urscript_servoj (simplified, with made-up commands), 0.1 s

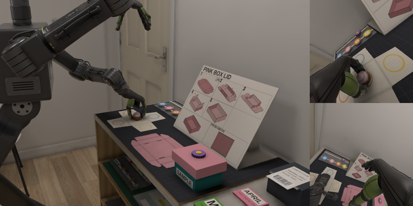R joints 121 7 -77 91 -96 102 -97, 423 62 1245, 0 0 -100, 100 0 0, 96, tips 15 -12 123, 21 106 124, 4 106 125, -13 107 122, -28 104 102. L joints 41 40 -66 117 17 -88 77, 451 156 829, 0 0 -100, -98 -20 0, 33, tips 15 -21 124, 24 -69 125, 6 -68 125, -10 -42 58, -22 -42 52. Torso joints 434. Base. Camera 168 -1205 1362, 25 91 -32, 96 -26 0
right: servoj([2.1143, 0.1142, -1.3435, 1.5888, -1.6714, 1.7878, -1.6898])
right: rq_move(0)
right: set_thumb([0.015, -0.012, 0.123])
right: set_index([0.021, 0.106, 0.124])
right: set_middle([0.004, 0.106, 0.125])
right: set_ring([-0.013, 0.107, 0.122])
right: set_little([-0.028, 0.104, 0.102])
left: servoj([0.7189, 0.7044, -1.1487, 2.0421, 0.3014, -1.5319, 1.3487])
left: rq_move(167)
left: set_thumb([0.015, -0.021, 0.124])
left: set_index([0.024, -0.069, 0.125])
left: set_middle([0.006, -0.068, 0.125])
left: set_ring([-0.010, -0.042, 0.058])
left: set_little([-0.022, -0.042, 0.052])
set_torso([0.434])
set_base([0.000, 0.000, 0.0000])

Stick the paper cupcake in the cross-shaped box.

right: servoj([2.1149, 0.1142, -1.3432, 1.5897, -1.6711, 1.7881, -1.6889])
left: servoj([0.7442, 0.7084, -1.1242, 2.0796, 0.3363, -1.5799, 1.3365])
left: rq_move(87)
left: set_thumb([0.015, -0.006, 0.124])
left: set_index([0.024, -0.086, 0.125])
left: set_middle([0.006, -0.087, 0.125])
left: set_ring([-0.010, -0.040, 0.061])
left: set_little([-0.021, -0.040, 0.056])
